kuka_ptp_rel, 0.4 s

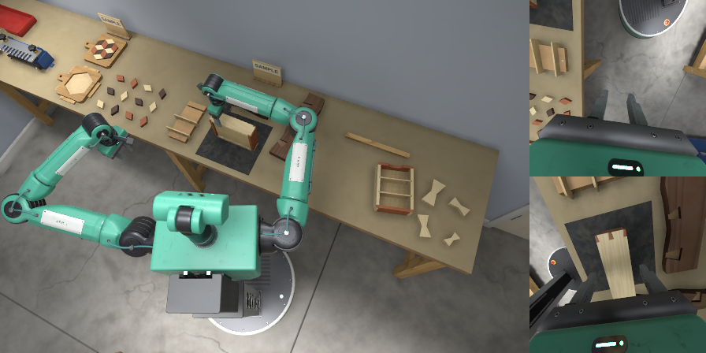R joints 97 12 -89 79 -84 94 4, 628 16 1005, 0 0 -100, 89 -46 0, 80. L joints 134 76 -109 124 -68 104 -67, 410 376 1102, 1 0 -100, -90 44 -1, 36. Torso joints 579. Base. Camera -155 -253 2204, 38 7 -92, 0 -100 -7

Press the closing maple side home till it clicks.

R: PTP_REL {A1 0.99, A2 -0.23, A3 0.68, A4 -0.58, A5 0.76, A6 1.09, A7 -0.19}
L: PTP_REL {A1 -0.01, A2 -0.05, A3 0.00, A4 -0.03, A5 0.01, A6 -0.01, A7 0.01}
